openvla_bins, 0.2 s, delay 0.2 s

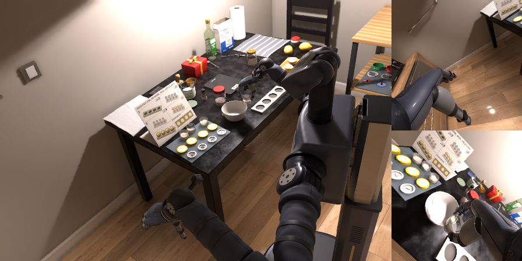R 271 -176 1795, 14 78 61, -86 -20 46, 41, tips 14 19 124, 23 75 125, 7 76 125, -10 42 56, -22 42 51. L -87 297 1026, 15 77 61, 84 23 -49, 96, tips 15 12 123, 21 -106 124, 4 -106 125, -13 -107 122, -28 -104 102. Base. Camera 1875, -15 -78 -61

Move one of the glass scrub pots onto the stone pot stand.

150 136 145 129 129 129 70 128 128 128 128 128 128 128 128 128 128 128 128 128 128 128 128 128 128 128 128 128 255 128 128 128 128 128 128 128 128 128 128 128 128 128 128 128 128 128 128
